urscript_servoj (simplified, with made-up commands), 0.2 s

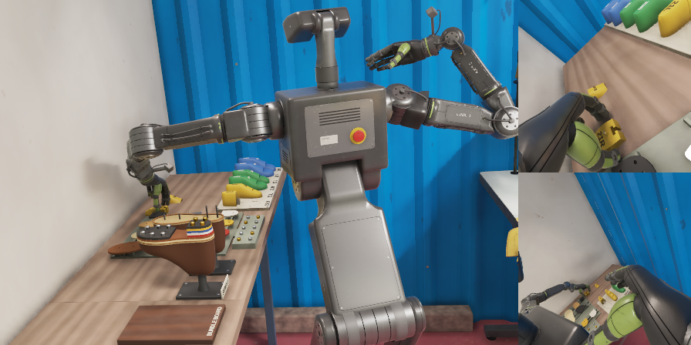R joints 131 117 -57 139 -21 71 -116, 129 -206 486, -11 91 -40, 98 16 8, 96, tips 15 -12 123, 21 106 124, 4 106 125, -13 107 122, -28 104 102. L joints 71 80 -96 76 123 -35 -48, 463 515 25, 0 0 -100, -92 40 0, 56, tips 15 -11 124, 24 -82 125, 6 -83 125, -10 -41 66, -22 -39 60. Torso joints 459. Base. Camera -1520 502 694, 94 -17 -29, -20 -97 -9
right: servoj([2.2796, 2.0498, -0.9960, 2.4212, -0.3709, 1.2453, -2.0317])
right: rq_move(0)
right: set_thumb([0.015, -0.012, 0.123])
right: set_index([0.021, 0.106, 0.124])
right: set_middle([0.004, 0.106, 0.125])
right: set_ring([-0.013, 0.107, 0.122])
right: set_little([-0.028, 0.104, 0.102])
left: servoj([1.2364, 1.3954, -1.6764, 1.3222, 2.1413, -0.6136, -0.8439])
left: rq_move(106)
left: set_thumb([0.015, -0.011, 0.124])
left: set_index([0.024, -0.082, 0.125])
left: set_middle([0.006, -0.083, 0.125])
left: set_ring([-0.010, -0.041, 0.066])
left: set_little([-0.022, -0.039, 0.060])
set_torso([0.459])
set_base([0.000, 0.000, 0.0000])

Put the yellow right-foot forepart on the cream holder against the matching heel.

left: servoj([1.2068, 1.3789, -1.6712, 1.2997, 2.1764, -0.6008, -0.8875])
left: set_little([-0.021, -0.039, 0.059])
